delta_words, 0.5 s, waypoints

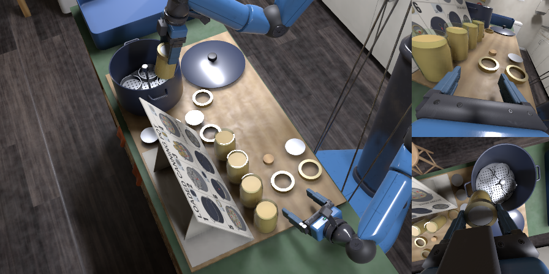R -180 1020 1032, -27 96 -5, -35 -5 93, 69. L 186 1238 617, -58 32 75, 79 -1 62, 86. Base. Camera 1288, -5 82 57, 100 6 0

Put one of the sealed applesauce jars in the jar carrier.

R left 10 away 95 tipaway 4 ccw 2 tipleft 1 close 9 L right 1 up 1 tipaway 0 B500500500
